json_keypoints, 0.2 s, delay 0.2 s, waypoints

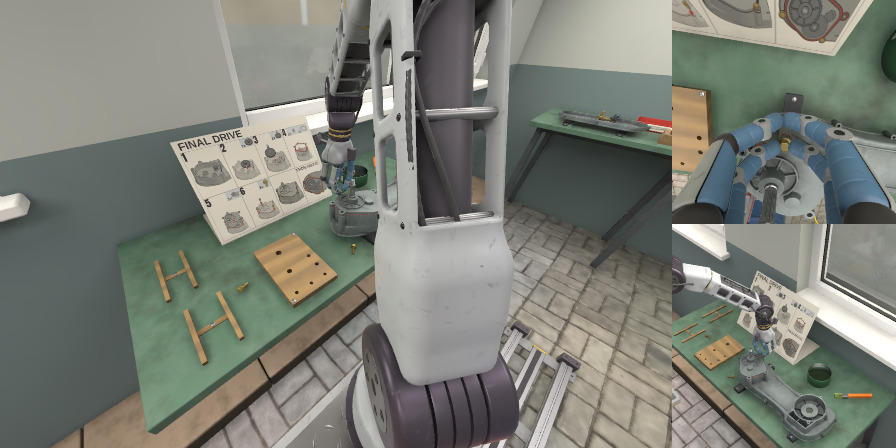R 777 -255 123, 4 2 -100, 19 -98 -2, 0, tips 18 -8 145, 18 6 144, -18 12 146, -18 -12 146. Base. Head -39 40. Camera 303 136 490, 59 -48 -64, -63 -77 0
{"arm": {"points": [772.1, -257.9, 242.5, 775.4, -245.1, 122.9, 779.1, -264.7, 122.5], "thumb": [18.3, -7.6, 145.0], "index": [18.4, 6.4, 144.5], "middle": [-18.4, 12.5, 146.0], "ring": [-18.4, -11.7, 146.0]}, "base": [0.0, 0.0, 0.000], "head": [-0.685, 0.699]}

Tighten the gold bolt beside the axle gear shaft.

{"arm": {"points": [771.9, -259.7, 242.6, 779.3, -251.6, 122.6, 775.3, -271.3, 122.8], "thumb": [18.3, -9.5, 146.6], "index": [18.4, 10.2, 146.0], "middle": [-18.4, 9.5, 146.5], "ring": [-18.4, -9.7, 146.2]}, "base": [0.0, 0.5, 0.000], "head": [-0.679, 0.699]}
